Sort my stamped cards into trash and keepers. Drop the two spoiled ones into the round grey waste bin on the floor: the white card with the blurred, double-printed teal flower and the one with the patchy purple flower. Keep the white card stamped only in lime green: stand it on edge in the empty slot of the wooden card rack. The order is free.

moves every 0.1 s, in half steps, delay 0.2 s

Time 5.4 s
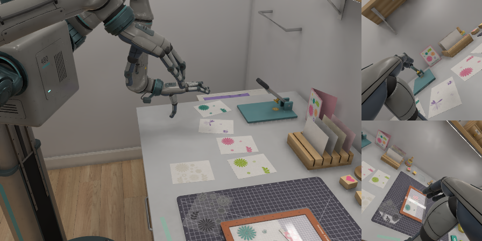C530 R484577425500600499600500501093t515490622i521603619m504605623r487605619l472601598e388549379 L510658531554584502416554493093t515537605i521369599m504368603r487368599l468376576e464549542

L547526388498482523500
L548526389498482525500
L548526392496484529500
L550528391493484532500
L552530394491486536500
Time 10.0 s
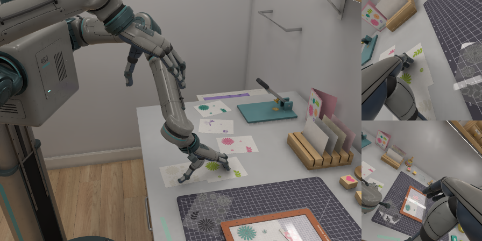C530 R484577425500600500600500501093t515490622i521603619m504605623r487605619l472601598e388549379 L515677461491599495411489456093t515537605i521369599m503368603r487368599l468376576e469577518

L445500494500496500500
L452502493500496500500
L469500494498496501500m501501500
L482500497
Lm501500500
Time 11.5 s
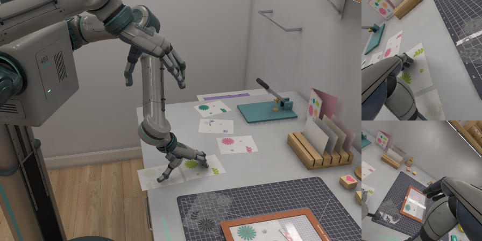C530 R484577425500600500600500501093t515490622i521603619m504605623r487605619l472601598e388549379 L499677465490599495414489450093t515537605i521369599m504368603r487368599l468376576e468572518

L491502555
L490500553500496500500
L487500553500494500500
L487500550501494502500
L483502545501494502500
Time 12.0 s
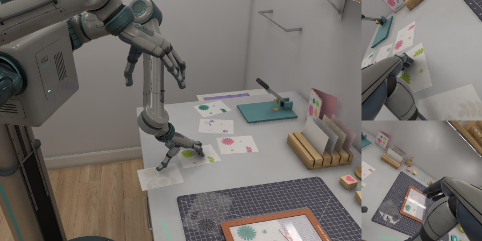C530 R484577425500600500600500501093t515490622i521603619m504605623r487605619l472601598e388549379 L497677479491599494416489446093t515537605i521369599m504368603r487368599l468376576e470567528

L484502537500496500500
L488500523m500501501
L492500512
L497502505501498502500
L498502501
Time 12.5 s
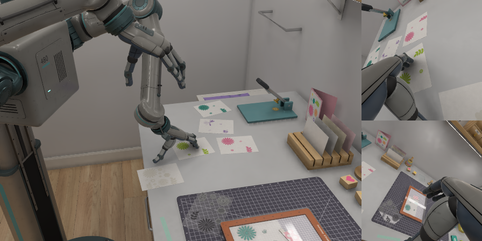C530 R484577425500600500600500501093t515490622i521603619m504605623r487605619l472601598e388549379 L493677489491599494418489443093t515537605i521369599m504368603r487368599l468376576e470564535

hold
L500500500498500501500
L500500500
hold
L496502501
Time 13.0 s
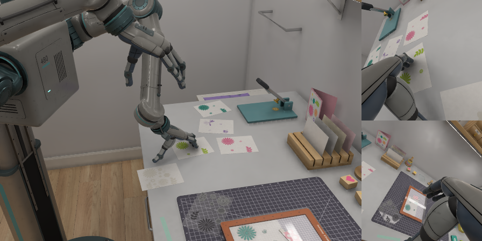C530 R484577425500600500600500501093t515490622i521603619m504605623r487605619l472602598e388549379 L493677489491599494419489443093t515537605i521369599m504368603r487368599l468376576e470564536

L488502505500498500500
L475502511
L462502514500496500500m499502501
L454500520500494500500
L453500528498494501500
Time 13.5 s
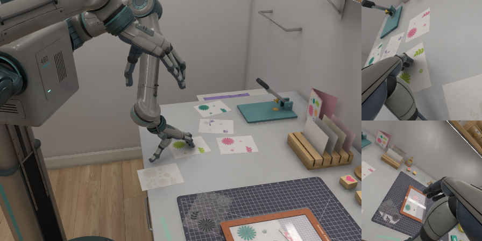C530 R484577425500600500600500501093t515490622i521603619m504605623r487605619l472601598e388549379 L489678491491599494419489442093t515537605i521369599m504367603r487368599l468376576e470564536

L457502536498494501500
L459502542500494500500
L462500548500494500500
L463500549498494501500
L464500548498494501500
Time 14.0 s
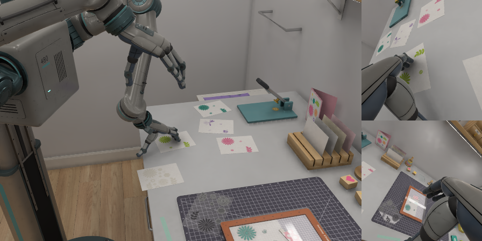C530 R484577425500600500600500501093t515490622i521603619m504605623r487605619l472601598e388549379 L477678500492599493423489437093t515537605i521369599m504368603r487368599l468376576e469561539

L466502547501494502500
L473502536501496502500
L481500527500496500500
L489500515
L495502507
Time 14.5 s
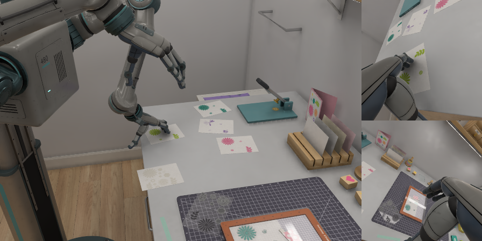C530 R484577425500600500600500501093t515490622i521603619m504605623r487605619l472601598e388549379 L468678512492599492426489434093t515537605i521369599m504369603r487368599l468376576e468559546

Lm501500500
hold
hold
L500506500505500496500
L500510500508500491500
L500514497513502487500m499499500
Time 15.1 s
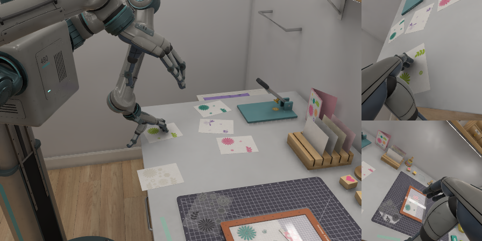C530 R484577425500600499600500501093t515490622i521603619m504605623r487605619l472601598e388549379 L467679513493600494426491433093t515537605i521369599m505368603r487368599l468376576e469560544

L502518499514502483500
L500518500513500484500
L500514500511500488500
L495512507511500488500
L488514517511498488500
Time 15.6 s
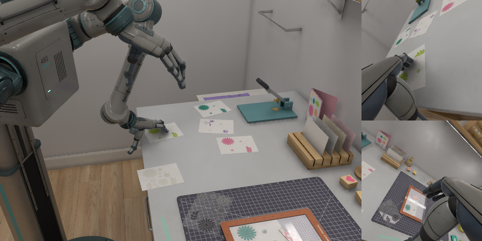C530 R484577425500600500600500501093t515490622i521603619m504605623r487605619l472601598e388549379 L468683514507600506426509433093t515537605i521369599m504367602r487368599l468376576e469565529

L480514529511496485500m500501501
L474514540513496484500m500502501
L469514547514496486500
L467512551513494487500
L467510551508494491500
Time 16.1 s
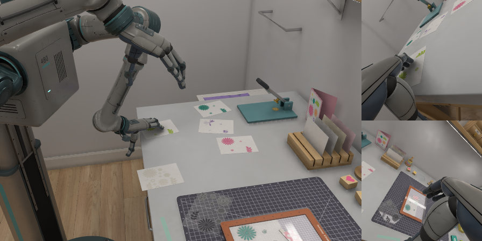C530 R484577425500600500600500501093t515490622i521603619m504605623r487605619l472602598e388549379 L463686522518597517430525433093t515537605i521369599m504367603r487368599l468376576e469572520

L466506549506494495500
L466502549
L466500549500494500500
L466500547
L468500543500494500500
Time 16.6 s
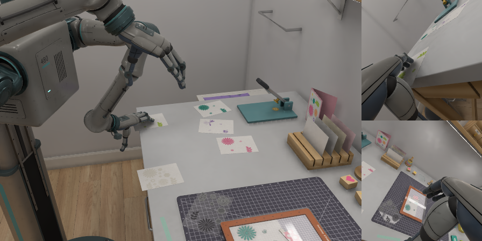C530 R484577425500600500600500501093t515490622i521603619m504605623r487605619l472602598e388549379 L453688537523594524436533431093t515537605i521369599m504368603r487368599l468376576e468582516

L476500531
L485500520
L493500511500498500500
Lm499501500
hold
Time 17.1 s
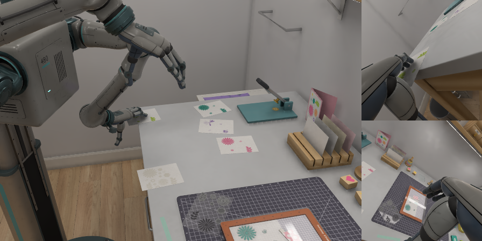C530 R484577425500600500600500501093t515490622i521603619m504605623r487605619l472601598e388549379 L447688545522594525438534429093t515537605i521369599m504368603r487368599l468376576e469585517

hold
hold
hold
L500488500503500497500t500496503i500506505m500505505r500505505l501504505
L500476500506498495500t501491508i500513511m501511510r500512511l503509512
L499476498508496494500t500488510i500513511m501511510r500512510
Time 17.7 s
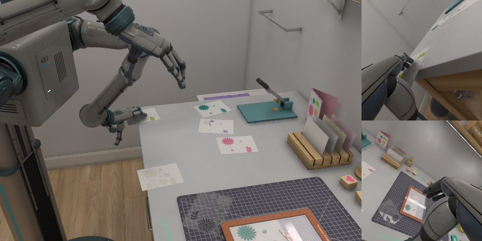C530 R484577425500600500600500501093t515490622i521603619m504605623r487605619l472601598e388549379 L447688545522594526439534429093t515537605i521369599m503369603r487368599l468376576e469585517

L500482500509494492500t500488508i500513510m501511509r500513510l502508508
L501486502509494492500t500490505i500513508m500511508r500513509l501510509
L501486502511492491500t500490505i500513508m500512508r500512508l501510509
L501486502514490491500i500512506m500512507r500512506l500509507
L500486503514488491500t500495502i500510505m500512504r500513503l500510507
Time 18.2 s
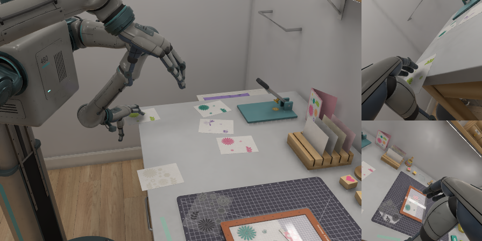C530 R484577425500600500600500501093t515490622i521603619m504605623r487605619l472602598e388549379 L447682546527590534445544429093t515522616i521389615m504385617r487386615l471390592e468584514

L500486503514488491500t500497501i500510504m500512502r500512501l500511506
L501488502515488490500t500496502m500510501r500513500
L501490502515488490500t500491502i500506501m500513500r500512500l501506503
L501494502515488490500t500488502i500511502m500512500r500513500l500501501
L500496503516488492500t500489501m500512500r500513500
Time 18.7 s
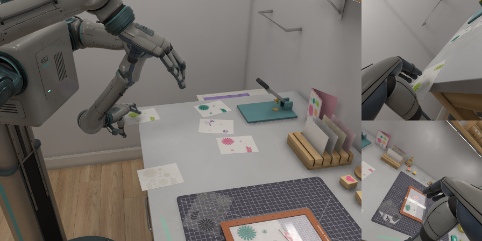C530 R484577425500600500600500501093t515490622i521603619m504605623r487605619l472601598e388549379 L448678547530582549457558430093t515512621i521404621m504403623r487406619l472404601e467586512

L501500504516488492500t500488500i500516501m500512500r500512500l500507503
L501504502516488492500t500489500i500514500m500512500r500512500l500509504
L502506499515488493500t500489500m500512500r500512500l501510503e500526503
L500506500515490493500t500490500i500511500m500512500r500512500l501511503e501530507
L501506502515492493500t500490500i500511500m500512500r500511500l500510502
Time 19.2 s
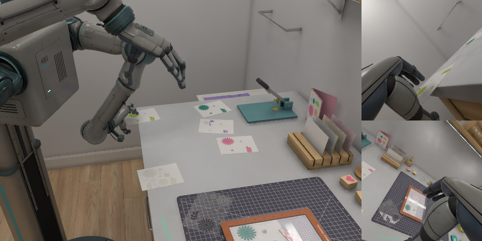C530 R484577425500600500600500501093t515490622i521603619m504605623r487605619l472601598e388549379 L448678548530572563469570435060t515496622i521421623m504420623r487423619l472411604e465590509

L501504502515494493500t500490500i500511500m500511500r500505500
L502504499513494494500t500489500i500506500m500505500r500504500l500509501
L500504497512496495500t500490500i500504500m500503500l500511501
L500504497510498497500t500488500
L499502498510500497500t500496500l500508500e493518495
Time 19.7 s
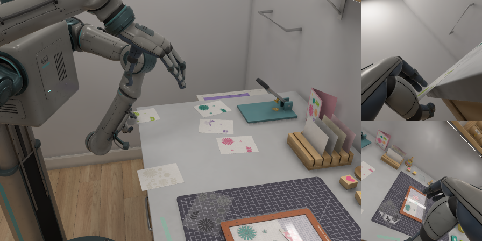C530 R484577425500600500600500501093t515490622i521603619m504605623r487605619l472602598e388549379 L448679548528559575480581444028t515480622i521436623m504437623r487437619l472426607e463598507

L499500498509500498500t501488496i500508498m500504498
L500500500504500499500t500494499i500501500m500501500
L500500500t501489497i500505499m500503499
Lt502482493i499508497m500504498
Lt499501501i500497500m500499500
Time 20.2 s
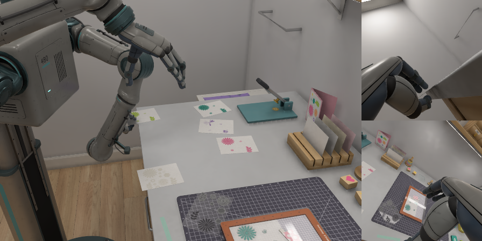C530 R484577425500600500600500501093t515490622i521603619m504605623r487605619l472601598e388549379 L448679548529553580481585450011t516467621i521442622m504440622r487438619l472436608e462600506

Li500494501
Lt499507503i500493502r500505500l500505500
L500498500t500498500i500499501m500500501
Lt500500501i500498501m500500501r500502500l500503500
L501496502t500496500i500504499m500504500r500505500l500505499
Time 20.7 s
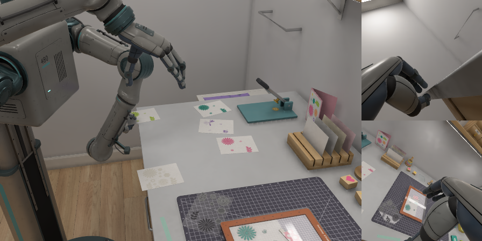C530 R484577425500600500600500501093t515490622i521603619m504605623r487605619l472601598e388549379 L448679548529553580481585450011t515465621i521438622m504439622r487439619l472437608e462600506

L501496502t500497501i500505499m500505500r500505500l500505499
L500496500t500496500i500504499m500505500l500504500
Lt500496500i500501500m500505500r500504500l500501500
L500496500t500496500m500505500r500502500
L500494500t500501500m500501500l500502500
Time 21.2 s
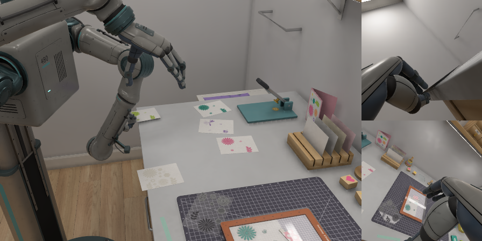C530 R484577425500600500600500501093t515490622i521603619m504605623r487605619l472602598e388549379 L448678548529553579481585450003t515461622i521442622m504444623r487446619l472445607e462599506

L499492498502500499500i500503499m500500499
L497484497i500504499
L498472494502500499500
L501462492i500497501
L505454491503500500500i500502500
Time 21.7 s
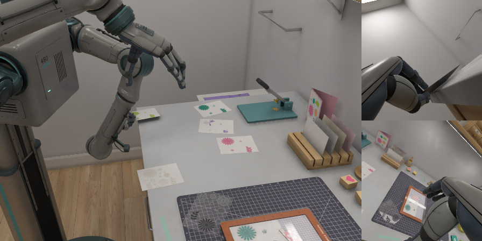C530 R484577425500600500600500501093t515490622i521603619m504605623r487605619l472601598e388549379 L448674548529553580482585451001t515461622i521444621m504445623r487448620l472446607e462596505

L517446489501502502500
L538444486495506504500
L561444486490508506500t500498499i500499500
L582446483486512509500t500493498i500502500m500502500
L595446480485514513500t501489496i500504499m500503499
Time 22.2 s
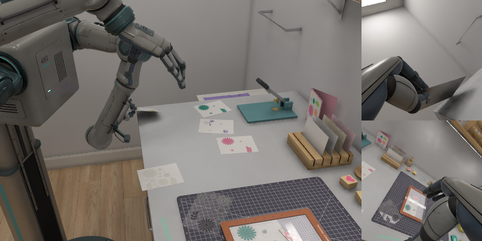C530 R484577425500600500600500501093t515490622i521603619m504605623r487605619l472601598e388549379 L454661544531555578478584449001t515461622i521446621m504445623r487448620l472447607e463577506

L604446478483516514500t501488496i500506498r500502500l500502500
L604448478480518514500m500503499r500503500
L607448478480520514500i499506498r501503499
L606450477482520515500i499507498r501504499
L609452474480522517500
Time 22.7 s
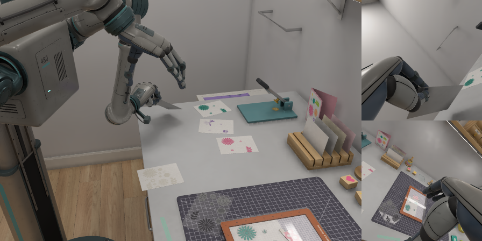C530 R484577425500600500600500501093t515490622i521603619m504605623r487605619l472601598e388549379 L478647538533569564462572441000t515457621i521446621m504447622r487449620l472448607e460552516

L609454474479524515500r500502499e481450589
L609454471479526515500
L611456470477528516500
L609458471476530515500
L611458470476530512500
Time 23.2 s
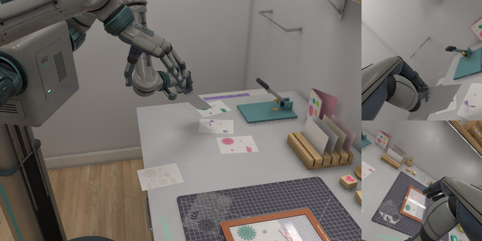C530 R484577425500600500600500501093t515490622i521603619m504605623r487605619l472601598e388549379 L511632529533586539437551441000t515458621i521446621m504448622r488451619l472448607e453535542

L611458467476532512500
L611460467476534512500
L612462469475534511500
L609464469472536507500
L611464467471538506500
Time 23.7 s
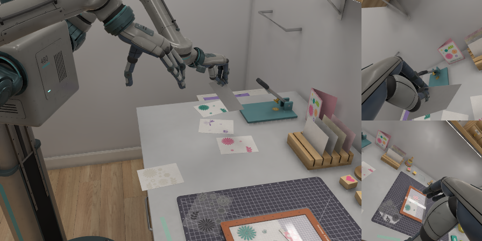C530 R484577425500600500600500501093t515490622i521603619m504605623r487605619l472601598e388549379 L537621520530594513418533453000t515458621i521446621m504448622r488450619l472448607e453538557

L609464469470538502500
L605466470468538496500
L602466469467538491500
L593468471466536487500
L584470476465534483500
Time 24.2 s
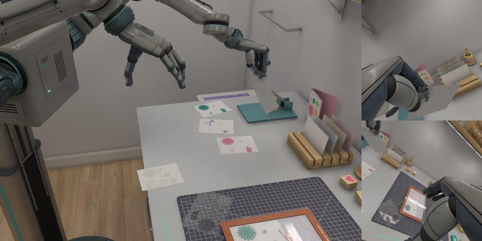C530 R484577425500600499600500501093t515490622i521603619m504605623r487605619l472602598e388549379 L567609510526594478405522478000t515458621i521446621m504448622r488451619l472448607e461552565

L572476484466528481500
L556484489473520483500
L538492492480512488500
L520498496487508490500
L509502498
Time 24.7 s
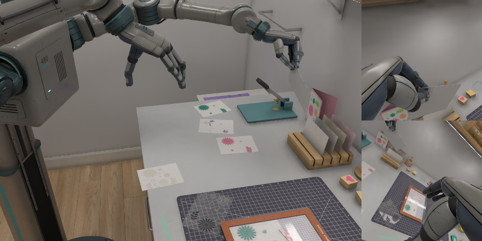C530 R484577425500600499600500501093t515490622i521603619m504605623r487605619l472601598e388549379 L589598504530578445406534498000t515458621i521446621m504448622r488451619l472448607e471575559

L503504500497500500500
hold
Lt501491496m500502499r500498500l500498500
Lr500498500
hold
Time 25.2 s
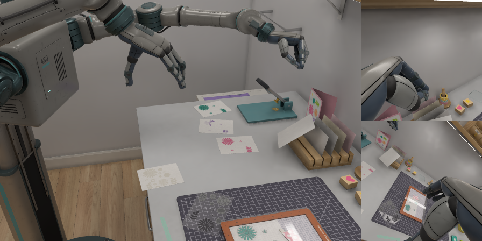C530 R484577425500600500600500501093t515490622i521603619m504605623r487605619l472601598e388549379 L590598504530575441407537499000t515456621i521448620m504448622r488452619l472448607e471578558

R500502500 L500502500
R500512500e500512500 L500512500e500514500
R500528500e500528500 L500526500e500528500
R500540500e500540500 L500542500t501499500i500501500m500500501r500499500e500540500
R502548499e499544498 L502550499e500546503
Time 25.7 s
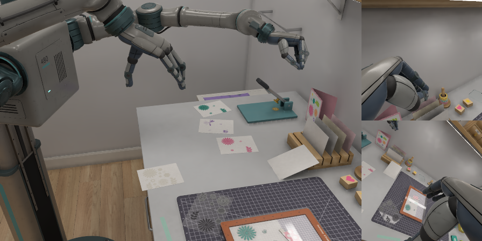C530 R484578425500600500600500501093t515490622i521603619m504605623r487605619l472601598e388550379 L590599504531575441407537499000t514455620i521447620m504448622r488450619l472447607e472579558

R500550500e500544497 L500550500i501500500e501546502
R500544500e500540500 L500544500i500501499m500500499r500499501e500540500
R500540500e500540500 L500540500m500501499e500540500
R500538500e500538500 L500538500r500499500e500538500
R500538500e500538500 L500538500r500501500e500536500
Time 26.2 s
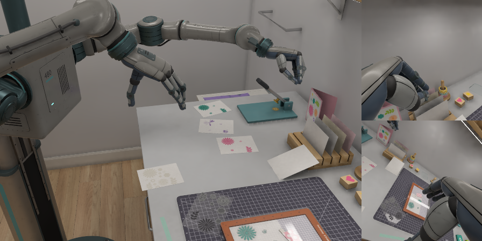C530 R484590425499600500600501501093t515490622i521603619m504605623r487605619l472601598e388562378 L591612504530575441407537499000t515457621i522446621m504448623r488449619l472447607e472591559

R500538500e500540500 L500540500i500502500e500540500
R500538500e500540500 L500538500i500503500r499500500e500540500
R500536500e500538500 L500538500t500500501i500494502m500501501e500538500
R500534500e501536502 L500534500i500501500r500499500e500536500
R500528500e500534503 L500526500t501499499i499502499m501500500e500532500
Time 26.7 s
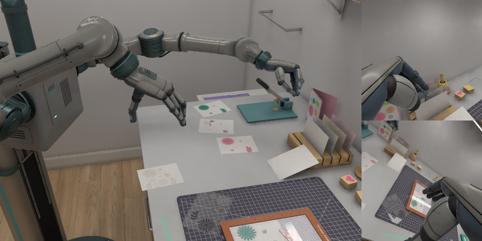C530 R484601425500600500600500501093t515490622i521603619m504605623r487605619l472602598e388573378 L591623504530575441407537499000t515456621i521446621m504448622r488449619l472447607e472601558

R500514500e500522503 L500514500t501494497i499507498m500501499e500520500
Lt501490496i499507498m500503498
R498500501 Lt500496499i500503499m500501499
hold
Lt501497499
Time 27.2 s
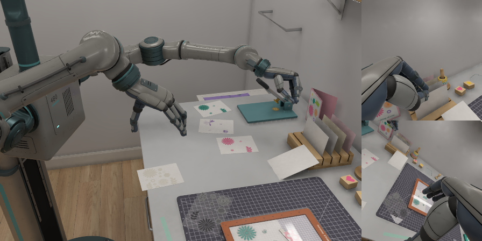C530 R484607425500600500600500501093t515490622i521603619m504605623r487605619l472601598e388580379 L591628504530575441407537499000t515456621i521446621m504449623r488448619l472447607e471608558

Lm500501500
Lt500509503i501490502m499488503r499488503l496489501
Lt499542504i502463501m498457502r497455501l492462497
Lt502567493i502439490m499432488r499428485l494439480
Lt500565485i499438479m501433477r499436479l499443470
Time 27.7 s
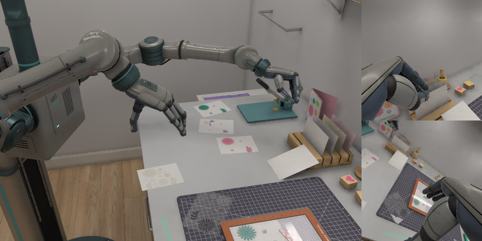C530 R484607425500600500600500501093t515490622i521603619m504605623r487605619l472602598e388580378 L591628504530575441407537499002t515460623i521442622m504443624r487442621l470441608e472608558

Lt500545480i498458478m502457478r503462480l500466475
Lt499522486i498479484m501483488l502486484
Lm500495496r502494495l502495493
Lt501503497
Lt500501498
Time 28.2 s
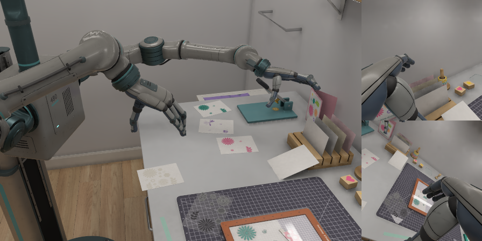C530 R484607425500600500600500501093t515490622i521603619m504605623r487605619l472602598e388580378 L590628504530575441407537499093t515536607i521371600m504369604r488370601l467377578e472608558

L497504497503500500500t500501498
L492510491507500502500i500500499
L487522482511498504500
L480536473519498507500
L473550465527502511500
